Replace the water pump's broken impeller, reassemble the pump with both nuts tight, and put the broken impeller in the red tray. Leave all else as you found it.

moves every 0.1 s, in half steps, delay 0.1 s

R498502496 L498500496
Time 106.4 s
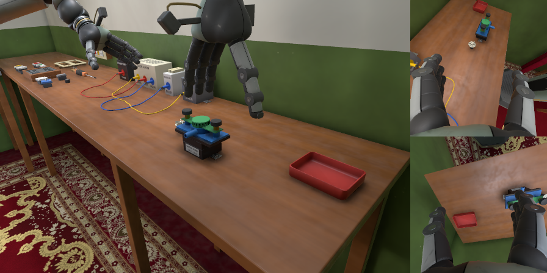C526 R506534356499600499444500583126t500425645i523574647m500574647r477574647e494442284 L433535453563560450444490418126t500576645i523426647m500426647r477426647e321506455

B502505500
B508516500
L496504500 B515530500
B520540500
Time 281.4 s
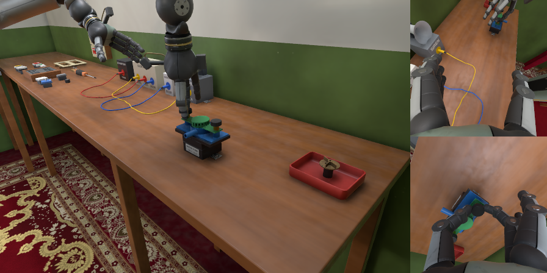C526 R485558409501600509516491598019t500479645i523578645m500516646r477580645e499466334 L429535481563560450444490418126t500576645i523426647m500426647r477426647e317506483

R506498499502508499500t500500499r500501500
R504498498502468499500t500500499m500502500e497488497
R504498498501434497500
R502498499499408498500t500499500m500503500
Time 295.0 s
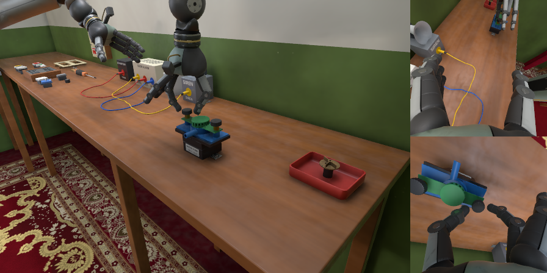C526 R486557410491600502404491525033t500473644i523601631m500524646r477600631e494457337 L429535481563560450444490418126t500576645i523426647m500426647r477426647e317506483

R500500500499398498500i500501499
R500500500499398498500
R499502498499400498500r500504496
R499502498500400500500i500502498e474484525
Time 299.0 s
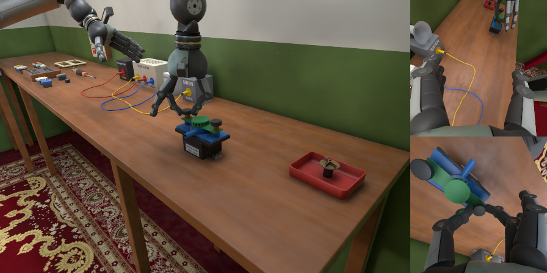C526 R486558408491600500401491512018t500482644i523579645m500518646r477584643e498465337 L429535481563560450444490418126t500576645i523426647m500426647r477426647e317506483

R501502508504602498500e506500484
R501500508504602498500e503496488
R503500507504602500500e505506491
R505502507503602501500e503506497
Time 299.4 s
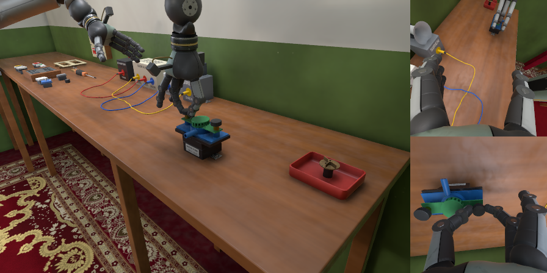C526 R485558408494600506437491577018t500481644i523579645m500517646r477584643e500467333 L429535481563560450444490418126t500576645i523426647m500426647r477426647e317506483

R506502504502602499500e496492502
R506500504504602498500e494490507
R506500504504588498500t500510496m500485494r500502499e494490507
R505502502502566499500t500501500m500501500r500501500
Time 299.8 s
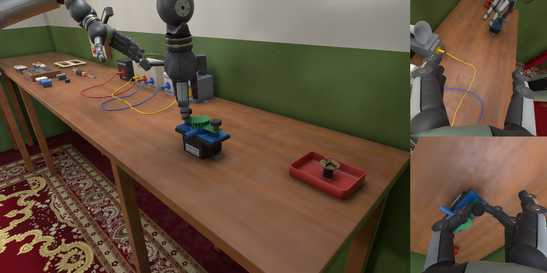C526 R485558409501600509509491599018t500480644i523579645m500516646r477584643e500467333 L429535481563560450444490418126t500576645i523426647m500426647r477426647e317506483

R506500499502530499500t500501500
R506500498502488499500t500501500m500501500
R504498498502448499500t500500499m500501500r500499500
R504498498501414497500t500500499i500502499m500502500r500501500e495482493
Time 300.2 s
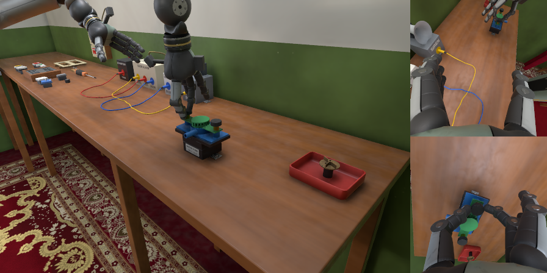C526 R485558409503600509532491594022t500477645i523579645m500517646r477585643e500467334 L429535481563560450444490418126t500576645i523426647m500426647r477426647e317506483

R504498498501396497500t500497499i500504498m500506500r500502499
R502498499499392498500i500504498m500505500r500501500
R500500500499392498500t500497500r500502499e487478510
R500500500500390500500t500499500i500509495m500502500r500508495
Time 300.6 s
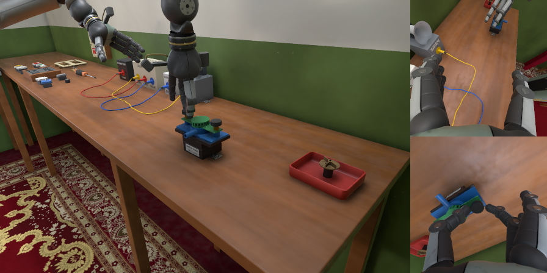C526 R486558409497600509462491592029t500475644i523582643m500522646r477586642e499464333 L429535481563560450444490418126t500576645i523426647m500426647r477426647e317506483

R499500498500390500500i500513492r500511492
R501500497499390498500i500515490m500501500r500508494e477472527
R499502498499392498500i500512491r500510492
R500500500499392498500t500500501i500508494
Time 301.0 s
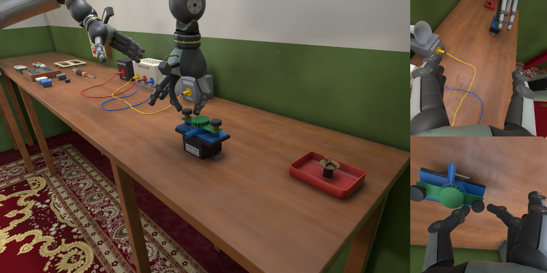C526 R486558409491600503407491535032t500474644i523594636m500524646r477593637e495458336 L429535481563560450444490418126t500576645i523426647m500426647r477426647e317506483

R499502498499392498500i500505496r500507494e467470534
R500500500500392500500m500501500
R497500499500392500500r500504496
R497502499499392498500e469480529
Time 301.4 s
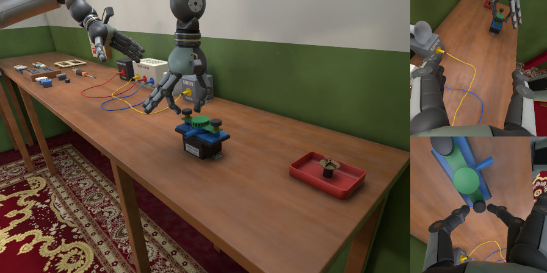C526 R486557410491600496411490456032t500474645i523602629m500524646r477599633e488452343 L429535481563560450444490418126t500576645i523426647m500426647r477426647e317506483

R499502498499394498500
R497502499500390500500e482492519
R497502497499392498500e490498513
R498506496499392498500e490496511
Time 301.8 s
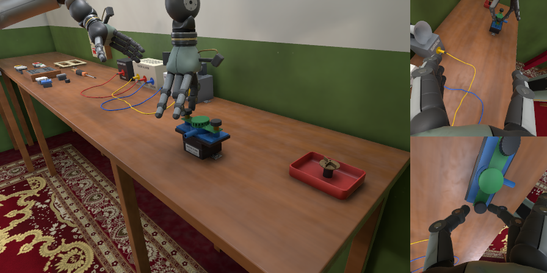C526 R486557410497600491472491404033t500474645i523602629m500525646r477598633e483448348 L429535481563560450444490418126t500576645i523426647m500426647r477426647e317506483

R498506496500392500500t500504500m500497501e493496505
R497506497500392500500t500506500m500494501
R498504496499416498500m500491500e489488500
R498500496499462498500t500506500m500497500
